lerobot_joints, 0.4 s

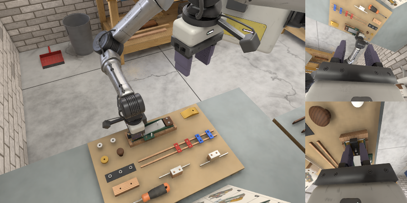R joints 38 38 -64 103 50 -89 91, 443 -184 62, 0 0 -100, -57 -82 0, 21. L joints 118 17 -95 101 116 -88 -29, 439 -1 502, 0 0 -100, 93 -36 0, 52. Torso joints 464. Base. Camera 807 115 808, -56 -33 -76, -52 86 0
{"right_j1.pos": 37.6, "right_j2.pos": 37.8, "right_j3.pos": -63.9, "right_j4.pos": 103.2, "right_j5.pos": 49.6, "right_j6.pos": -88.7, "right_j7.pos": 90.9, "right_grip.pos": 22, "left_j1.pos": 117.8, "left_j2.pos": 17.4, "left_j3.pos": -95.4, "left_j4.pos": 101.0, "left_j5.pos": 116.5, "left_j6.pos": -88.5, "left_j7.pos": -29.1, "left_grip.pos": 55, "t1.pos": 464.1, "forward.pos": 0.0, "left.pos": 0.0, "turn_left.pos": 0.0}

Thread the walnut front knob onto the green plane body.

{"right_j1.pos": 43.4, "right_j2.pos": 37.2, "right_j3.pos": -66.0, "right_j4.pos": 99.7, "right_j5.pos": 53.8, "right_j6.pos": -88.5, "right_j7.pos": 70.8, "right_grip.pos": 44, "left_j1.pos": 117.8, "left_j2.pos": 17.4, "left_j3.pos": -95.4, "left_j4.pos": 101.0, "left_j5.pos": 116.5, "left_j6.pos": -88.5, "left_j7.pos": -29.2, "left_grip.pos": 55, "t1.pos": 464.1, "forward.pos": 0.0, "left.pos": 0.1, "turn_left.pos": 0.0}
